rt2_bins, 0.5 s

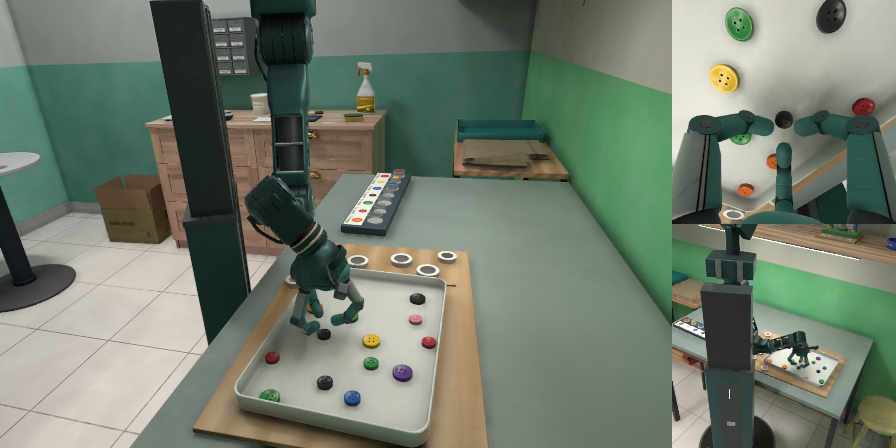R 69 -358 40, 0 0 -100, -95 32 0, 27, tips 0 -22 136, 19 11 136, -19 11 136. Base. Camera -19 -975 509, 17 90 -41, 98 -21 -4

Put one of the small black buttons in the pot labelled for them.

0 128 127 125 128 128 130 209 128 128 128 128 128 128 128 128 128 128 128 128
